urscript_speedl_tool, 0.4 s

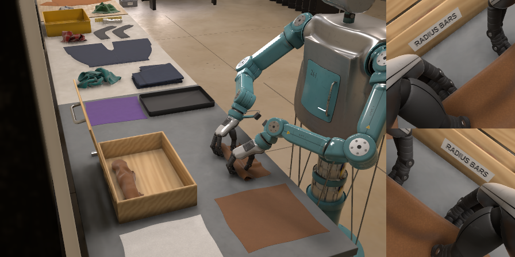R 127 870 1379, 6 98 -20, -90 -3 -44, 34, tips 15 21 125, 21 67 126, 4 72 125. L 170 870 1267, -7 98 19, 97 2 25, 35, tips 15 -21 124, 21 -69 126, 4 -72 125. Base. Camera 1736, 0 48 87, 100 0 0

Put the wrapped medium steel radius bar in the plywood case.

speedl(in_tool([0.000, 0.000, 0.000, 0.00, 0.00, 0.00]), a=5) # right
rq_move(223) # right
set_thumb([0.001, 0.013, -0.001]) # right
set_index([0.000, -0.002, 0.001]) # right
set_middle([0.000, -0.012, -0.001]) # right
speedl(in_tool([0.000, 0.000, 0.000, 0.00, 0.00, 0.00]), a=5) # left
rq_move(187) # left
set_thumb([0.001, -0.013, 0.001]) # left
set_index([0.000, -0.008, 0.000]) # left
set_middle([0.000, 0.013, 0.000]) # left
set_base([0.000, 0.000, 0.000])
